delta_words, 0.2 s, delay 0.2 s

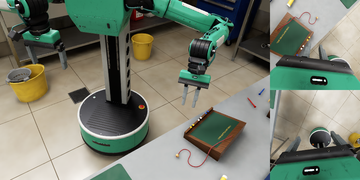R -305 416 657, 0 100 0, -96 0 28, 110. L 209 574 617, -17 89 -43, -94 -1 35, 28. Camera 1493, 0 64 77, 100 0 0

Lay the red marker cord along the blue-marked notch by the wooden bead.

R up 1 away 1 tipaway 0 L left 12 up 2 near 40 tipaway 3 ccw 1 tipright 1
